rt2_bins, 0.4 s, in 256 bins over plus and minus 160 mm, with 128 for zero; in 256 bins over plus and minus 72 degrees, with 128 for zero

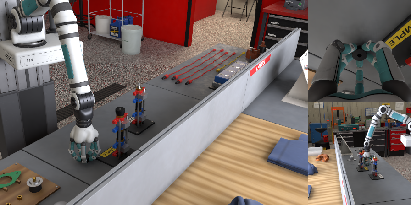R 549 -29 842, -1 0 -100, 100 0 -1, 29, tips 0 -23 146, 22 -7 146, 13 18 146, -13 18 146, -22 -6 147. Camera 1576 -612 1670, -66 60 -44, 65 75 5

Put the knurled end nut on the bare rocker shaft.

0 125 132 165 129 127 143 232 128 128 128 128 128 128 128 128 128 128 128 128 128 128 128
